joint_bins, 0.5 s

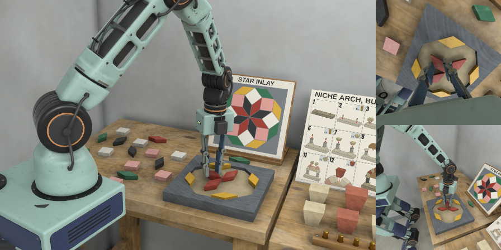R joints 33 37 24 110 -24 38 -50, 482 -105 55, 0 0 -100, 83 -56 0, 28. Torso joints 328. Base. Camera -520 -667 652, 78 51 -37, 55 -83 2

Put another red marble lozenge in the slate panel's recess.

128 129 128 128 128 127 128 80 128 128 128 128
